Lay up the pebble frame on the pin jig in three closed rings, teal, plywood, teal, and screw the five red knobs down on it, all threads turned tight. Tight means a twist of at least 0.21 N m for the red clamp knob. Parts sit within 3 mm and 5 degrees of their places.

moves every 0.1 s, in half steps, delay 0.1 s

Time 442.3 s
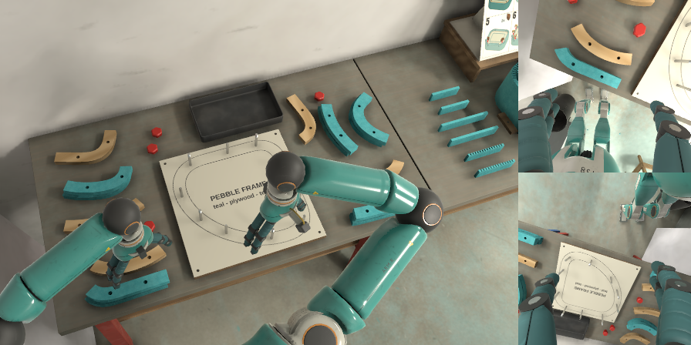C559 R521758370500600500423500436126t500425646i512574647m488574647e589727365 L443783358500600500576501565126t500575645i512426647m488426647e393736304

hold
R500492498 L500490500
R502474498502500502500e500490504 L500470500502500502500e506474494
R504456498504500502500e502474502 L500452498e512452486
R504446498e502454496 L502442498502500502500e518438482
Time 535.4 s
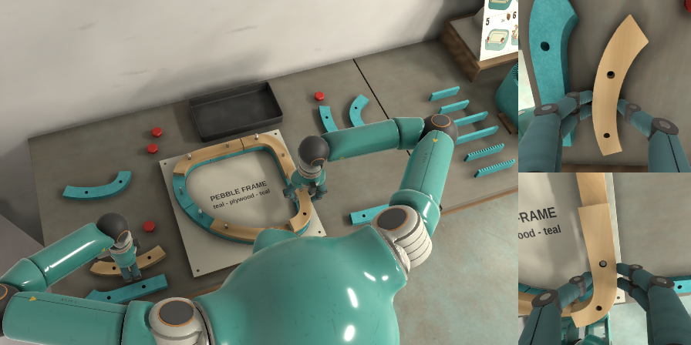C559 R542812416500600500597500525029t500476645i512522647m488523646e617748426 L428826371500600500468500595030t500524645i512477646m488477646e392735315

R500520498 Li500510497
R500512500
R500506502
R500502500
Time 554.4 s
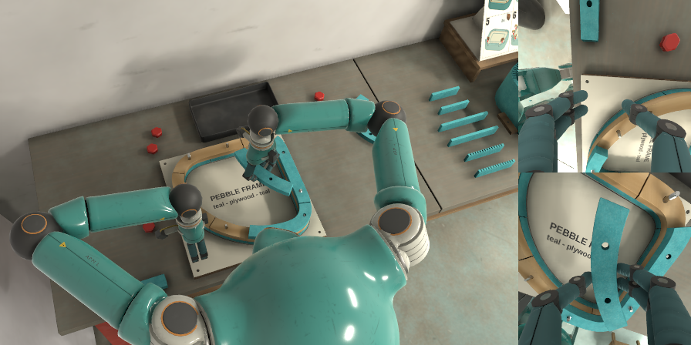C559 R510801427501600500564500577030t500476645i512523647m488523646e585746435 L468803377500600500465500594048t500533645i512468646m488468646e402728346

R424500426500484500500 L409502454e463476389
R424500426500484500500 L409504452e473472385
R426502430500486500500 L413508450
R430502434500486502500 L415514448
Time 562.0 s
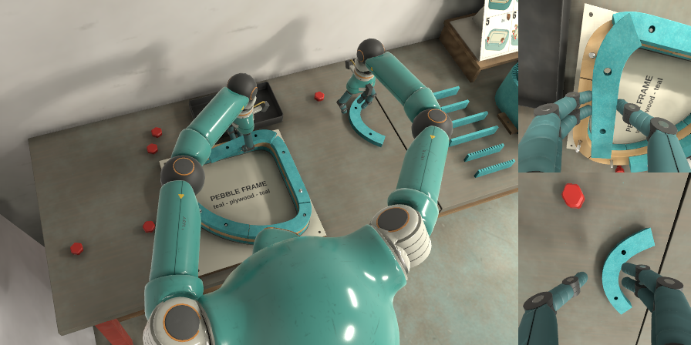C559 R585813498500600500588500548048t500467645i512532647m488532647e613745429 L499801455500600500549500413029t500523645i512477646m488477646e469736387

B515520474
B520526467
B522529464
B521528464
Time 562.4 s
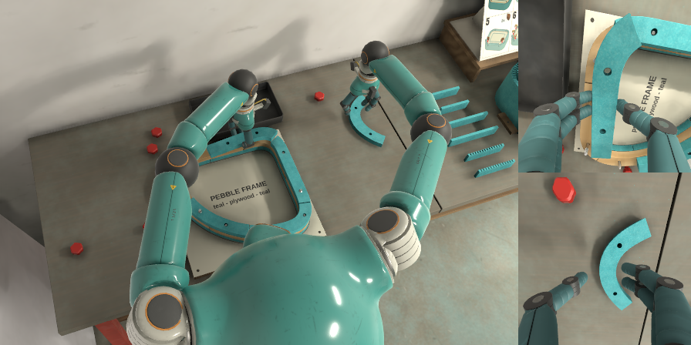C559 R587813495500600500591500542048t500467645i512532647m488532647e611745425 L499801459500600500543500410029t500523645i512477646m488477646e465736394

B518524468
B514518476
B508510487
hold
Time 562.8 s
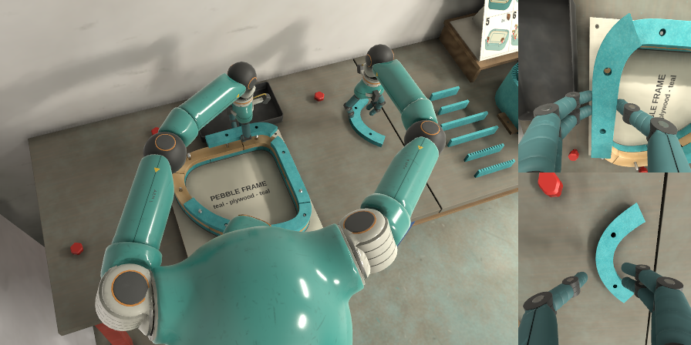C559 R590813492500600500594500533048t500467645i512532647m488532647e607745419 L499801465500600500534500406029t500523645i512477646m488477646e459736403

hold
hold
hold
hold
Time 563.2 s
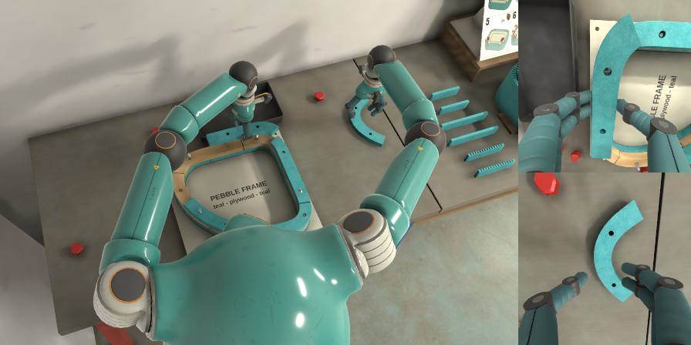C559 R591813492500600500595500532048t500467645i512532647m488532647e607745419 L500801465500600500533500406029t500523645i512477646m488477646e458736404

hold
hold
hold
R498518502 L500510498
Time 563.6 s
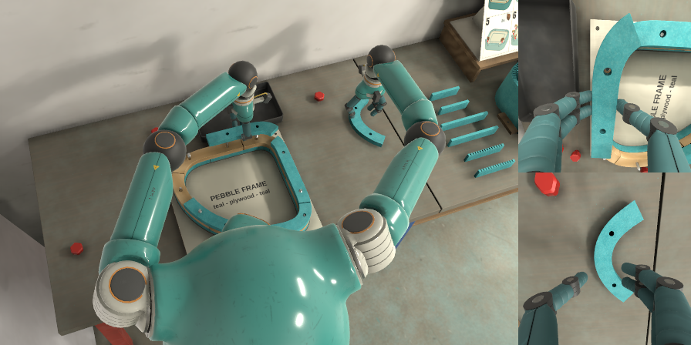C559 R591813492500600500595500532048t500467645i512532647m488532647e607745419 L499801465500600500533500406029t500523645i512477646m488477646e458736404

R496536506500498500500 L500518498
R496542506 L500516498
R498536506 L500508500
R498532502 L500504500
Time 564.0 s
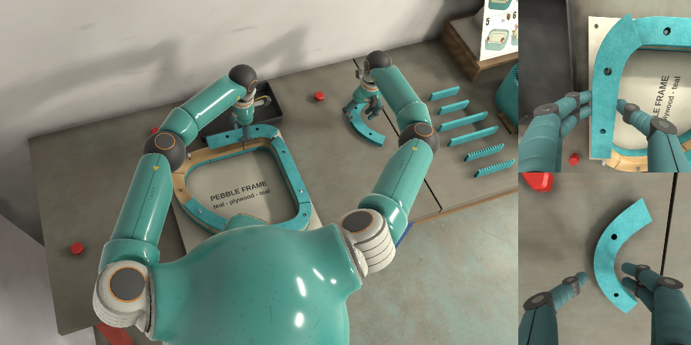C559 R590820493500600500594500533048t500467645i512532647m488532647e605748420 L499804465500600500533500406029t500523645i512477646m488477646e458738404

R500528500
R500524502
R500520500
R500510500
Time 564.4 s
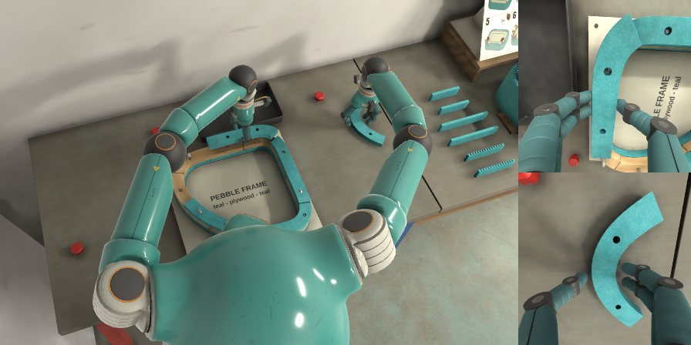C559 R590826493500600500594500533048t500467645i512532647m488532647e602751421 L499804465500600500533500406029t500523645i512477646m488477646e458738403

hold
hold
hold
Rt500505500i500495500m500495500 L498502500500498500500
L498504500
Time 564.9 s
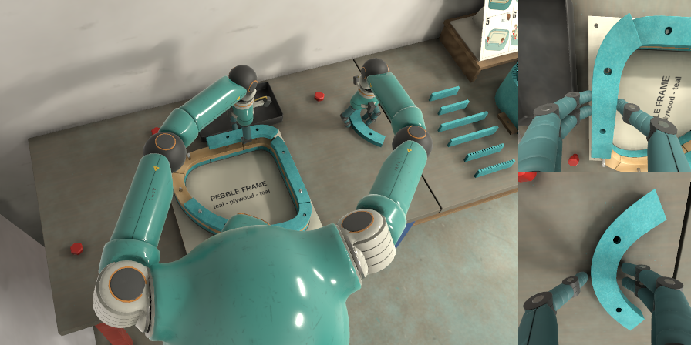C559 R590827493500600500594500533048t500467645i512532647m488532647e602752421 L499804465500600500533500406029t500523645i512477646m488477646e458738403

Rt500505500i500495500m500495500 L498512500
Rt500505500i500495500m500495500 L500518500
Rt500505500i500495500m500495500 L502520500
Rt500505500i500495500m500495500 L500518500
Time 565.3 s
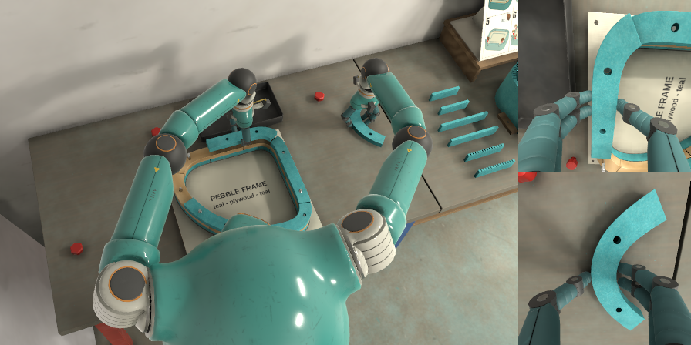C559 R590827493500600500594500533035t500474645i512525647m488526647e602752421 L499807465500600500534500406029t500523645i512477646m488477646e458740403

Rt500499500i500498500m500500499 L500518500
Rt500505499i500497499m500496499 L500516500
Rt500510497i500493498m500493498 L500510500
Rt500515495i500490497m500490497 L500506500
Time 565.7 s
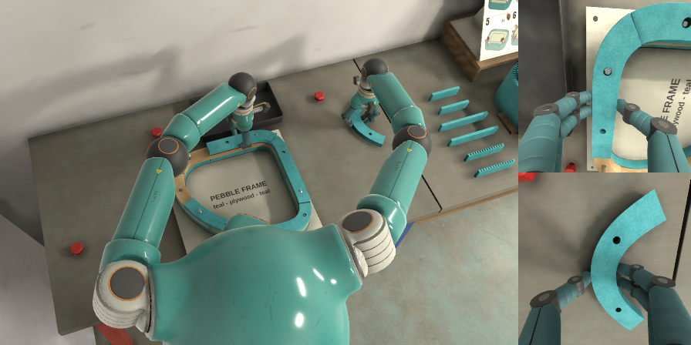C559 R590827493500600500594500533033t500474646i512524647m488525646e602752421 L499811465500600500534500406029t500523645i512477646m488477646e459742403

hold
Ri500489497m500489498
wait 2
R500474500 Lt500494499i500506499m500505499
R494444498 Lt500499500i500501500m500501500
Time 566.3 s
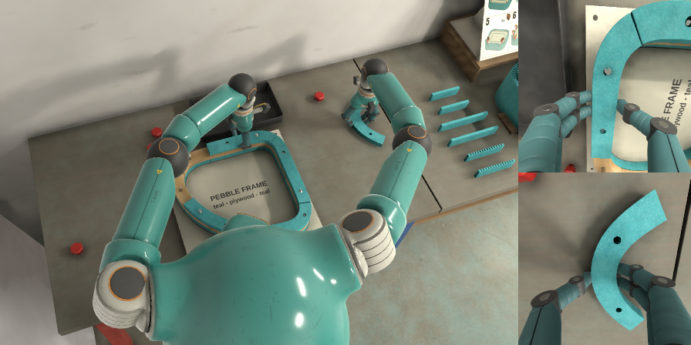C559 R590827494500600500594500533031t500476645i512523647m488524647e602752421 L499812465500600500534500406029t500523645i512477646m488477646e459742403

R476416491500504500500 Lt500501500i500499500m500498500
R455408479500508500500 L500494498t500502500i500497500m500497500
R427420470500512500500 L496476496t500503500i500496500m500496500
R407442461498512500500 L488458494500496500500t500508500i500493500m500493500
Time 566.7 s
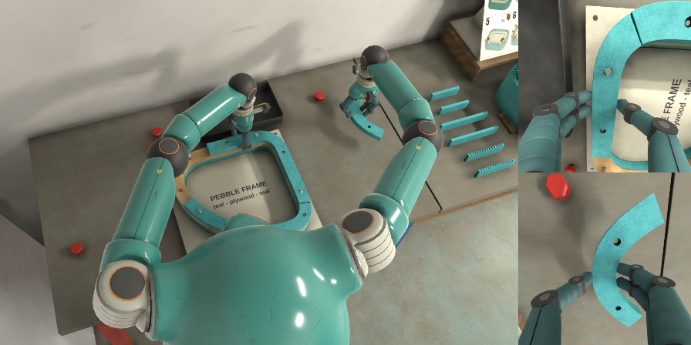C559 R585811491500600500595500530030t500476645i512523647m488523647e607743419 L499811465500600500534500406033t500525646i512475647m488475646e459742403

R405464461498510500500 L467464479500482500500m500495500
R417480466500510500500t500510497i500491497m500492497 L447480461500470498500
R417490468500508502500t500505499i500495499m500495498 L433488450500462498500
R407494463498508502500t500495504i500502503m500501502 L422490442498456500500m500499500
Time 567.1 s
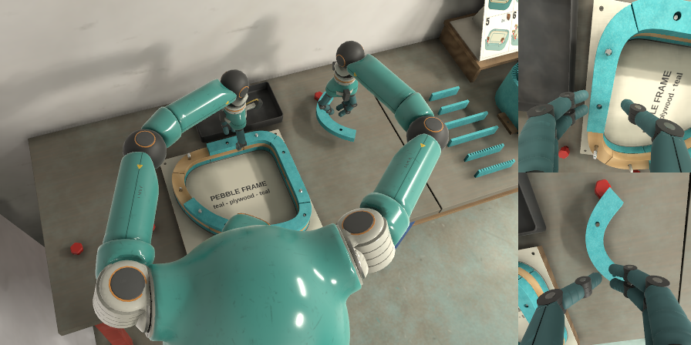C559 R565802483501600501598499522008t500488641i512513644m488514644e607740420 L492804460500600501545501411046t500533646i512469647m488469646e444737404

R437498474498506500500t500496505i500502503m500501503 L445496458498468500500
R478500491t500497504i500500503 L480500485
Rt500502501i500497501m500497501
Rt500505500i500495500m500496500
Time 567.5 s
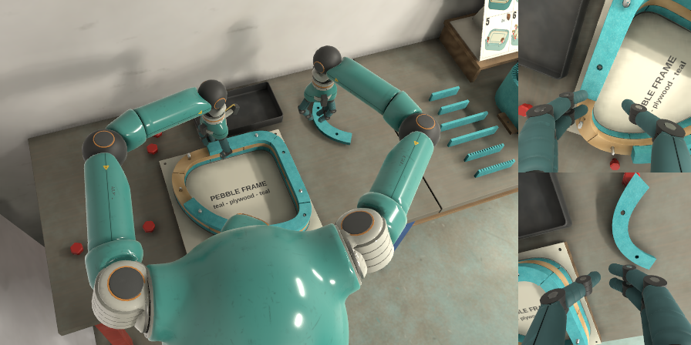C559 R552801478501600500598499518011t500486645i512514646m488514646e603740422 L481803452500600501564501423048t500533646i512468647m488468646e427734402

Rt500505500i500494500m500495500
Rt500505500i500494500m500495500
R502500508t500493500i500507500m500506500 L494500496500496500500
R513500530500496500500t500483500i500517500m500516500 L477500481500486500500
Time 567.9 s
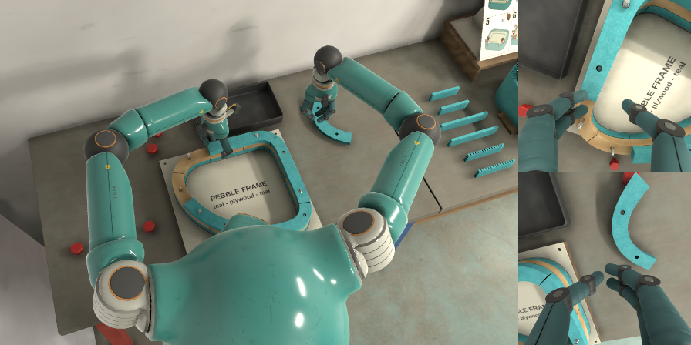C559 R552801478500600500598500518000t500491645i512508647m488509647e603741422 L482803452500600500564500423048t500533646i512468647m488468646e428734402

R523506553500490500500t500477500i500519500m500520500 L451498465500474498500
R526522569500486500500t500483500i500518500m500517500 L425498448500460498500
R526536569500486500500 L410500436498448500500
R517544542502490500500 L404500427498444500500
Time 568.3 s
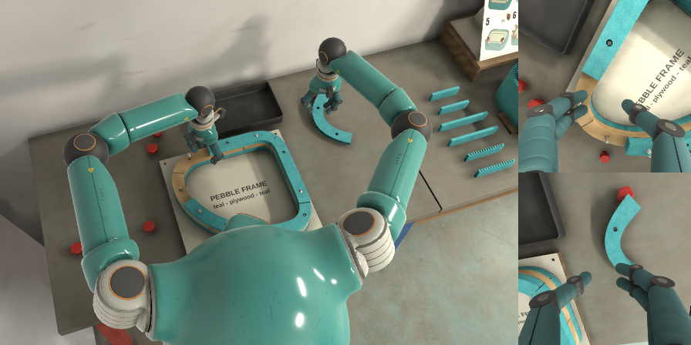C559 R557803488500600499597500524039t500470646i512526647m488527647e597742425 L472803445500600501577500437048t500533646i512468647m488468646e415733397

R508540516502492500500 L402500425498444500500
R504522504m500501500 L402498425498444500500
R500506502 L402500427498444500500
L402500427498444500500e422480414
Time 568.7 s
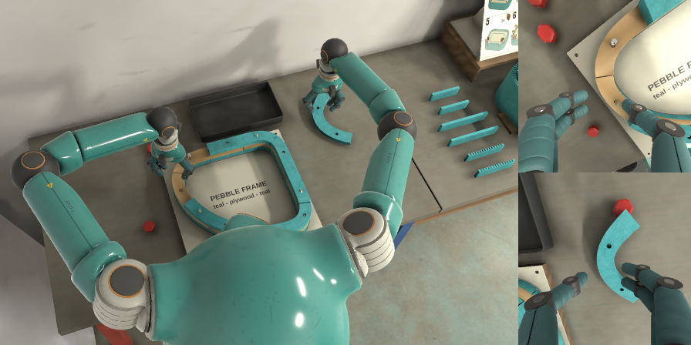C559 R559811494500600499595500530047t500467646i512532647m488531647e592745427 L450803428500600501597500475048t500533646i512468647m488468646e393730383

L402500427498444500500e429476406
L402500427498444500500e437478398
L402500427498444500500
L402502427498444500500
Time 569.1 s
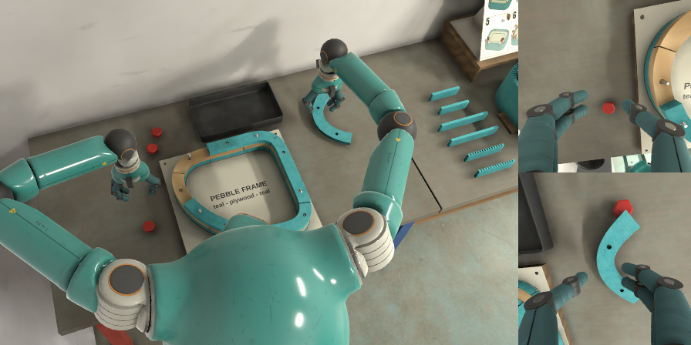C559 R559811494500600500595500530048t500467646i512532647m488532647e592746427 L429803412500600501598500518048t500533646i512468647m488468646e376725362

R500502498 L402506427498444500500
L402508429500444500500
L404512429500446500500
L410522434498448500500
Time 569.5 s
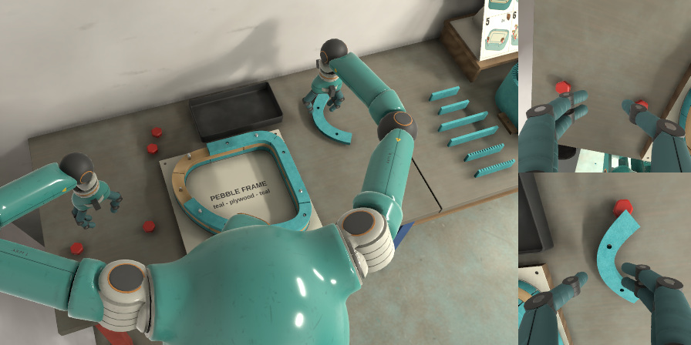C559 R559811494500600500595500530048t500467646i512532647m488532647e592745427 L407804395501600501582499558048t500533646i512468647m488468646e368721336

L424530444498454502500
L453536465498470502500
L478532483500486500500
L492518496
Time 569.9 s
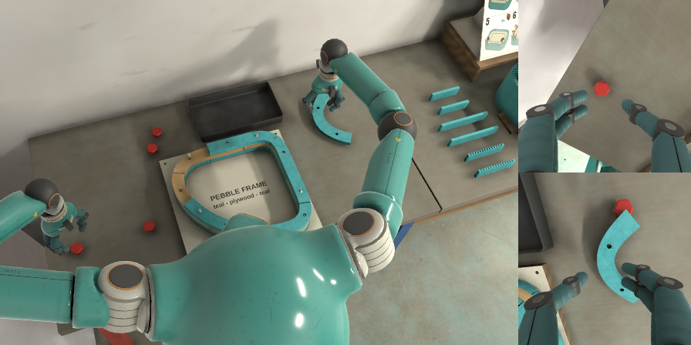C559 R559811494500600500595500530048t500467646i512532647m488532647e592745427 L392809384500600500560500580048t500533646i512468647m488468646e368718321

hold
hold
hold
R500516498510502494500
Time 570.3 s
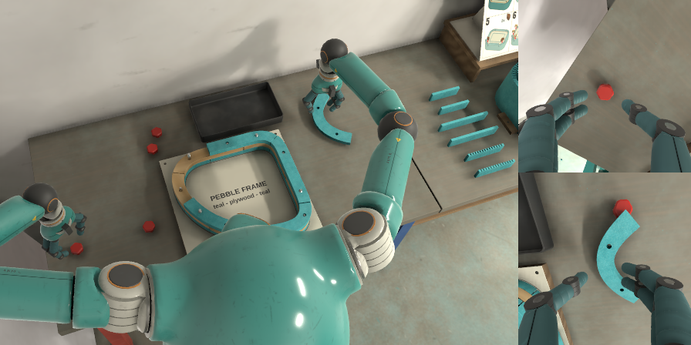C559 R559811494500600500595500530048t500467646i512532647m488532647e592745427 L390812383500600500557500582048t500533646i512468647m488468646e368719321

R500530496520502491500
R500536494522500491500
R500534496520500493500
R500538500512500494500
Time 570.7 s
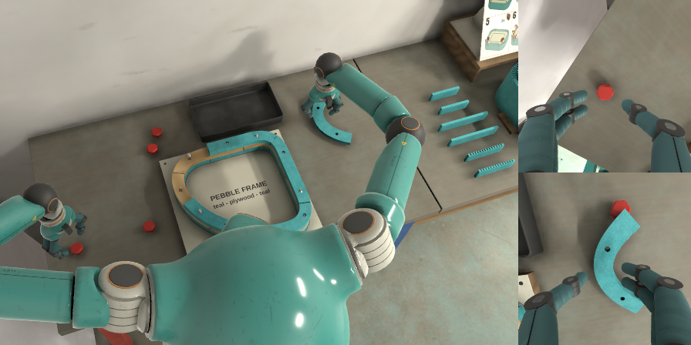C559 R559817493506599513595490529048t500467646i512532647m488532647e597747424 L390812383500600500557500582048t500533646i512468647m488468646e368719321

R502536504
R502530504
R502520504
R500510502
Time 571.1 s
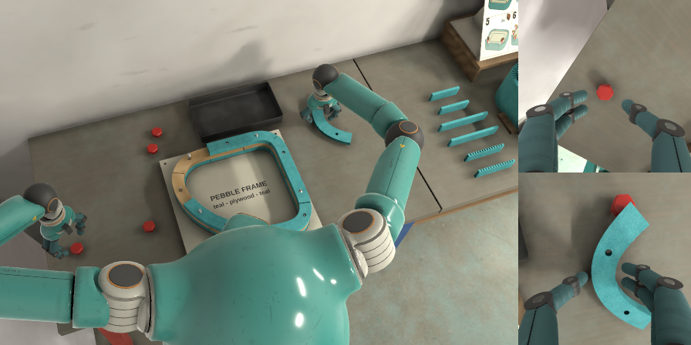C559 R559824494507598517595488529048t500467646i512532647m488532647e598750424 L390812383500600500557500582048t500533646i512468647m488468646e368719321

R500504500
hold
hold
Rt500504500i500495500m500496500
Rt500505500m500495500
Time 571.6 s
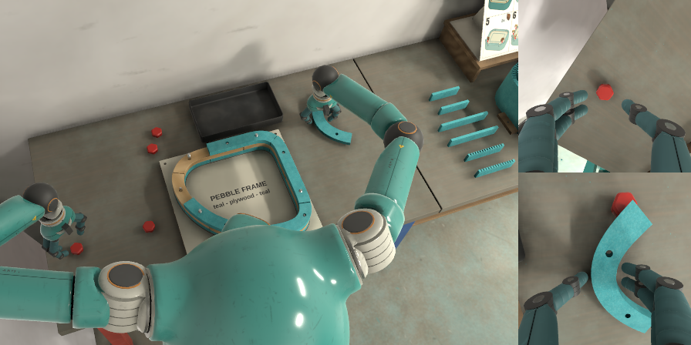C559 R559825494507598517595488529048t500467646i512532647m488532647e597751424 L390812383500600500557500582048t500533646i512468647m488468646e368719321

Rt500505500i500494500m500495500
Rt500505500i500494500m500495500
Rt500505500i500494500m500495500
Rt500505500i500494500m500495500
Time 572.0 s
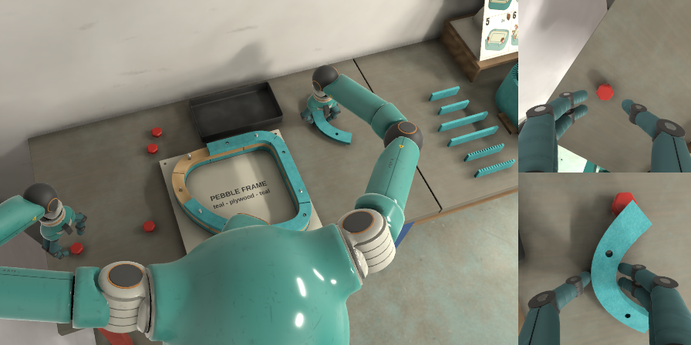C559 R559825494507598517595488529036t500473646i512526647m488526647e597751424 L390812383500600500557500582048t500533646i512468647m488468646e368719321

Rt500500499i500499500m500495500
Rt500506498i500495498m500496499
Rt500512496i500491497m500493498
Rt500518494i500488496m500490496
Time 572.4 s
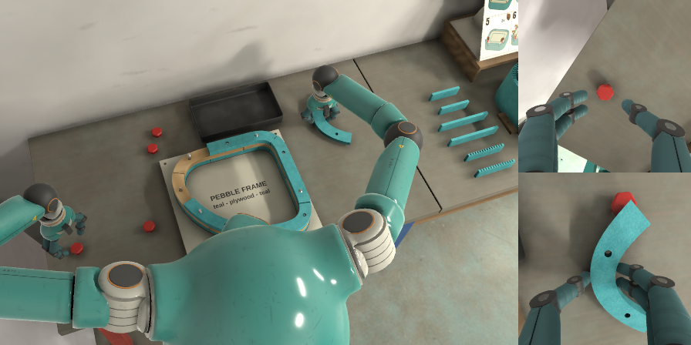C559 R559825494507598517595488529033t500473646i512524647m488523647e597751424 L390812383500600500557500582048t500533646i512468647m488468646e368719321

R500498500
R500488500t500516495i500487496m500489496
R500474500
R500460500
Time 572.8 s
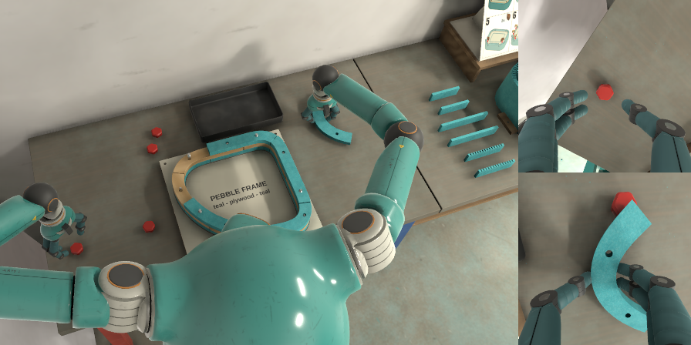C559 R559824494507598517595488529031t500475645i512523647m488523646e597751424 L390812383500600500557500582048t500533646i512468647m488468646e368719321

R500452500
R498450500494500504500
R500452500488500506500
R500454502484500508500
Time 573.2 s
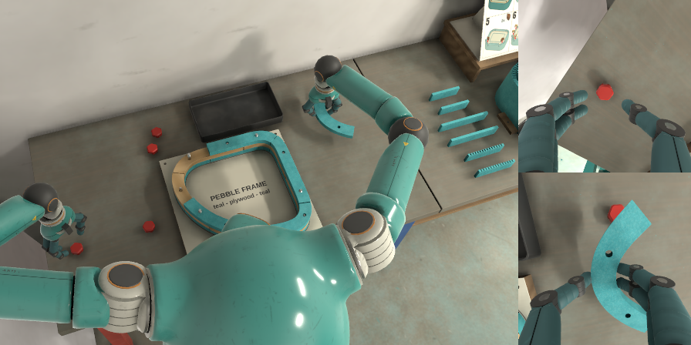C559 R559814494506599515595490529031t500475645i512523647m488523646e599746424 L390812383500600500557500582048t500533646i512468647m488468646e368719321

R500454502484500506500
R500454500486498506500
R500456500488498506500
R500474500492500504500
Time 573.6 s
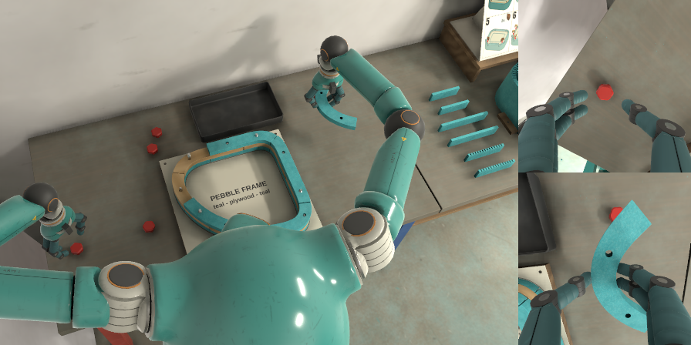C559 R559804494502600504595497530031t500476645i512523647m488523646e595742426 L390812383500600500557500582048t500533646i512468647m488468646e368719321

hold
R500500500
hold
R496500498
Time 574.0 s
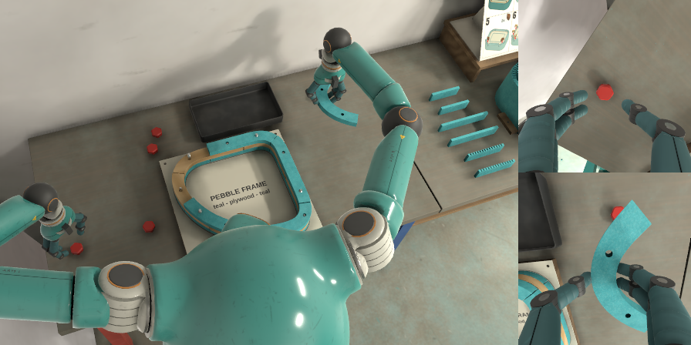C559 R559801494500600500595500530031t500476645i512523647m488523646e594741427 L390812383500600500557500582048t500533646i512468647m488468646e368719321

R476500489500504500500
R453500477500510500500
R429500466500514498500
R415500458498518498500
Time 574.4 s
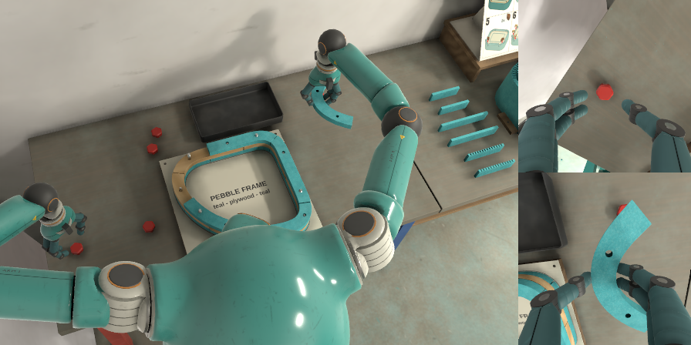C559 R554801492500600500596500527031t500476645i512523647m488523646e593741427 L390812383500600500557500582048t500533646i512468647m488468646e368719321

R407500453498518500500
R403500453500518502500
R405500453500520500500
R405500451500520500500
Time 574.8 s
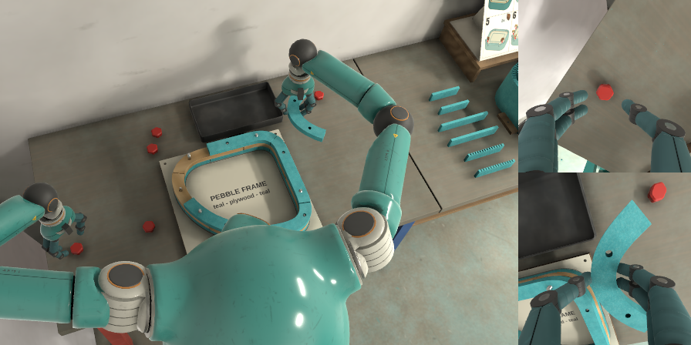C559 R534801481500600500599500513031t500476645i512523647m488523646e588742429 L390812383500600500557500582048t500533646i512468647m488468646e368719321

R405500453500518500500
R405500453498518500500
R405500453498518502500
R405500453500520502500
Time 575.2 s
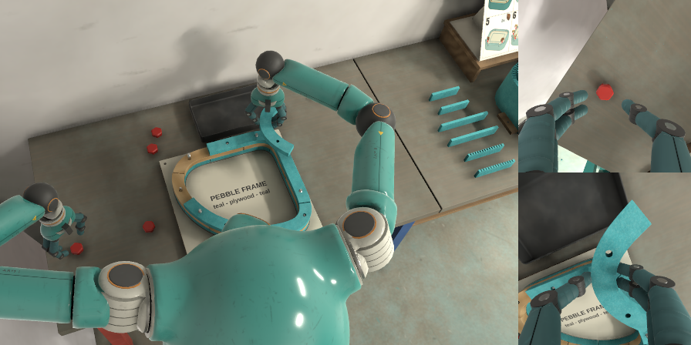C559 R513801471501600500600499499031t500476645i512523647m488523646e578744431 L390812383500600500557500582048t500533646i512468647m488468646e368719321

R405498453500520500500
R405500453500518500500
R405502453500518500500
R405500453500518500500
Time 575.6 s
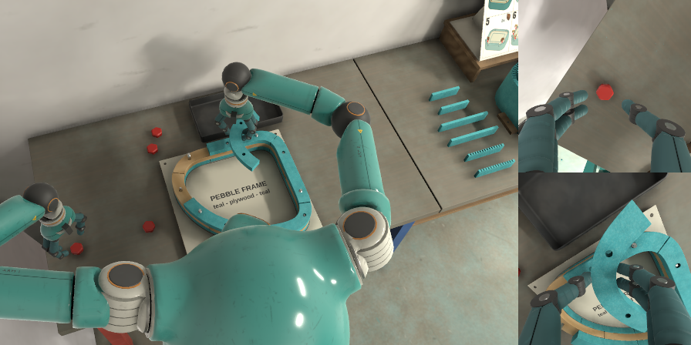C559 R492801460500600500599500484031t500476645i512523647m488523646e563745433 L390812383500600500557500582048t500533646i512468647m488468646e368719321

R405500453500518500500
R405500453500518500500
R407502453500518500500
R413504456500518502500
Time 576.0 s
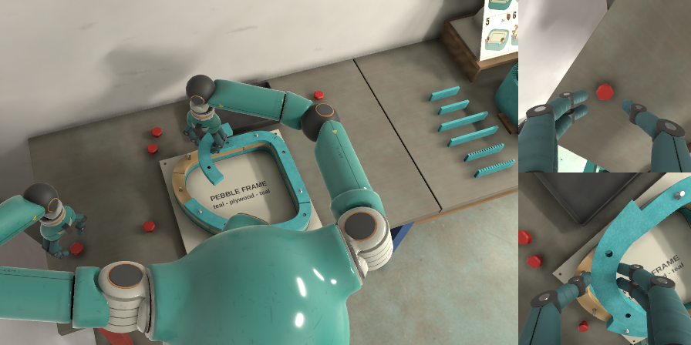C559 R471801449501600500596499471031t500476645i512523647m488523646e544745431 L390812383500600500557500582048t500533646i512468647m488468646e368719321

R435508468500512502500
R461510481500506500500
R482506492
hold
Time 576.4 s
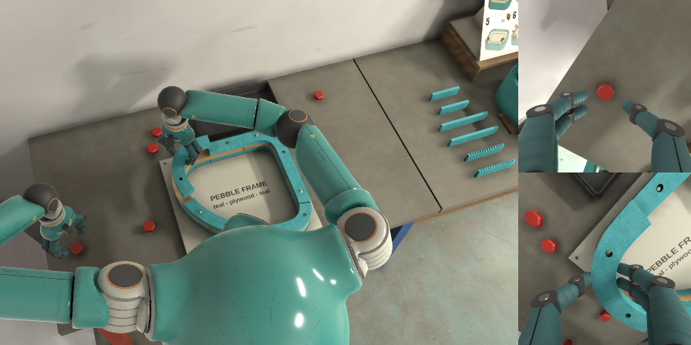C559 R457803442500600500592500461031t500476645i512523647m488523646e531746427 L390812383500600500557500582048t500533646i512468647m488468646e368719321

hold
R500508500 L502520502
R500516500 L502540504
R500514500 L502542502
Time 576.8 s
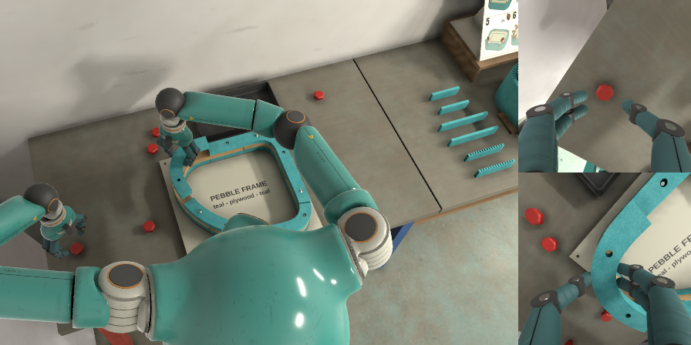C559 R456803441500600500592500461031t500476645i512523647m488523646e530746426 L390814383500600500557500582048t500533646i512468647m488468646e368719322

R500508500 L502534500
L502528500e500508516
L500524500
L500514500
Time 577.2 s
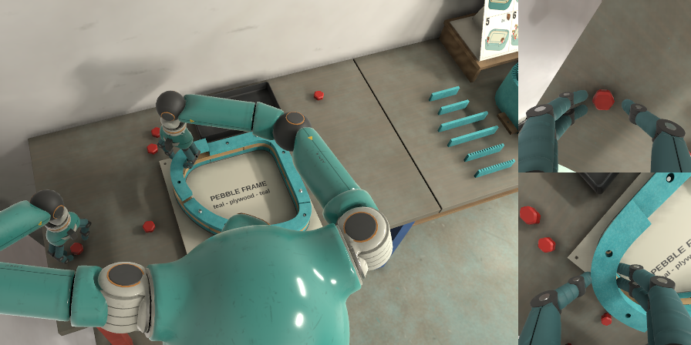C559 R456806441500600500592500461031t500476645i512523647m488523646e530747426 L391822383500600500557500582048t500533646i512468647m488468646e367723326

R500502500
hold
hold
R500502500t500514496e502508502 Lt500495500i500505500m500504500
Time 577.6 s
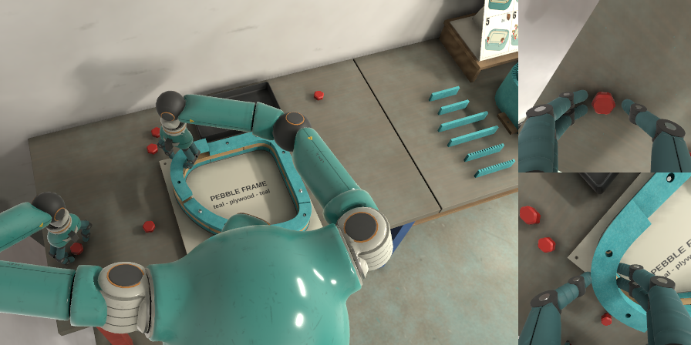C559 R456806441500600500592500461031t500476645i512523647m488523646e530747426 L391824383500600500557500582048t500533646i512468647m488468646e367723326

R500504500500498500500 Lt500494500m500505500
R500512500 Li500506500
R500512502 Lt500494500i500506500m500505500
R502520500t500513496i500488496m500490497 Lt500494500i500506500m500505500
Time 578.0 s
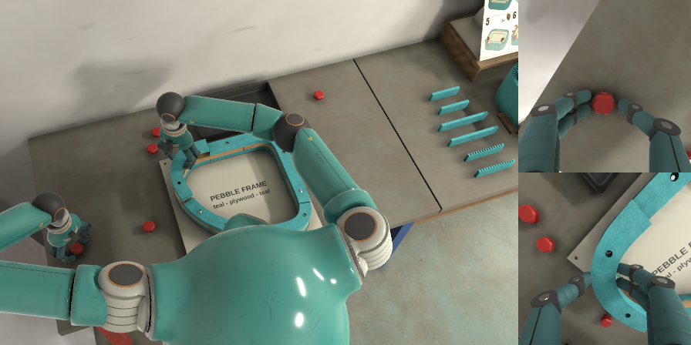C559 R456807441500600500593500462031t500475645i512523647m488523646e530748426 L391824383500600500557500582037t500528646i512474647m488473646e367723326

R500522500 Lt500494500i500506500m500505500
R500518500 Lt500494500i500506500m500505500
R500514500 Lt500494500i500506500m500505500
R500510500 Lt500499499i500501499m500505500
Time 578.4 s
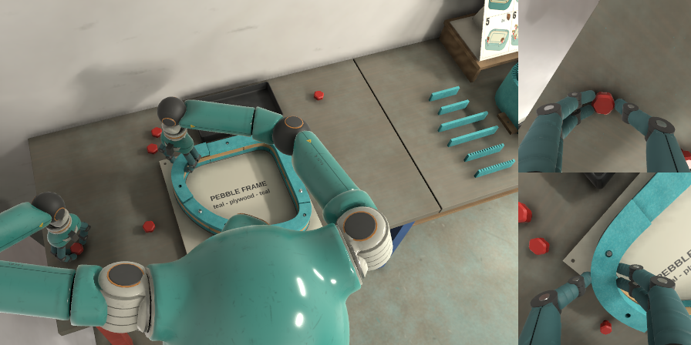C559 R456812441500600500593500462031t500475645i512523647m488523646e530751425 L391824383500600500557500582026t500522646i512479647m488478647e367723326

R500508500 Lt500494498i500505498m500503499
Lt500489496i500509497m500506498
Lt500486495i500510497m500507497
Lt500490497i500508498m500506498
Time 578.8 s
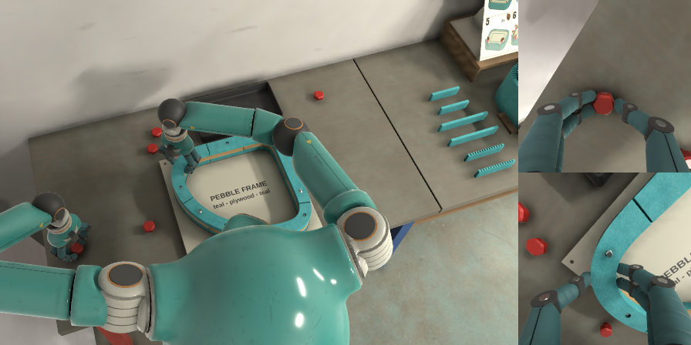C559 R456813441500600500593500462031t500475645i512523647m488523646e530751425 L391824383500600500557500582024t500521646i512480647m488479647e367723326

Lt500490497
Rt500510498i500492498m500493498 L500496502m500507498
Rt500503499i500497499m500497499 L500474502t500490496i500509497
Rt500499500i500501500m500501500 L504448502500498500500
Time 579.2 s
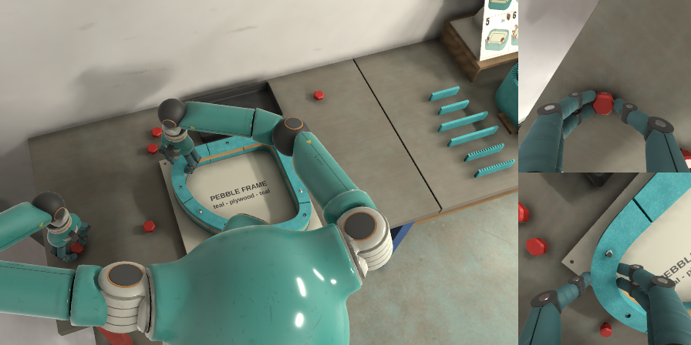C559 R456813441500600500593500462031t500475645i512523647m488523646e530751425 L391823383500600500557500582024t500520646i512480647m488479646e367723326

R500500500t500498500i500502500m500502500 L520428511500486500500t500489496
R500496500t500497500i500503500m500503500 L537420521498474500500
R500476500t500496500i500504500m500504500 L559430530498470500500i500510497m500508497
R506454500t500494500i500507500m500506500 L579448536500470500500t500487496i500511497m500509497
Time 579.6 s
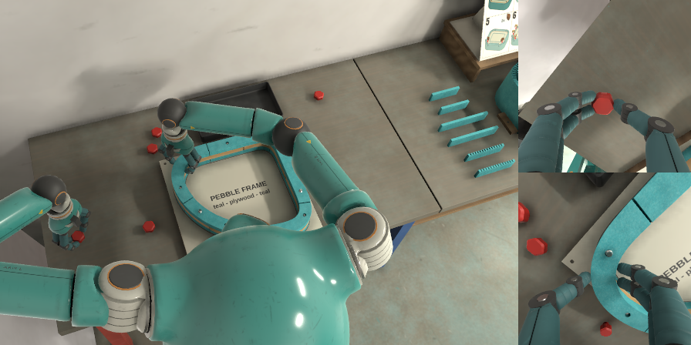C559 R456812441500600500593500462037t500472645i512526647m488526646e530751425 L397807386500600500546500589024t500520645i512480647m488479646e368719324

R530440501m500505500 L589466538500470500500t500487495e506504572
R558438502 L595478537500470498500m500509497e514506586
R580450502t500499500m500502500 L599484535500470498500
R592468501 L601490531498468500500
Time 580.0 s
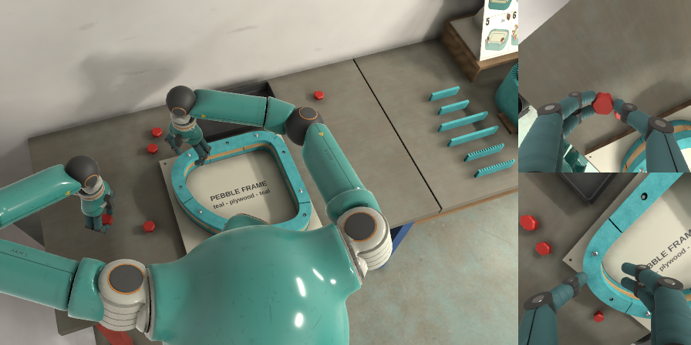C559 R465799442500600500593500462048t500467645i512532647m488531646e537746429 L416800395500600500524500597023t500520645i512480647m488479646e369720339

R598480501 L601496527498468500500
R600488501 L601500525500470498500
R602492503 L604500519500470498500e549512593
R602496503500500498500 L606500515500468498500
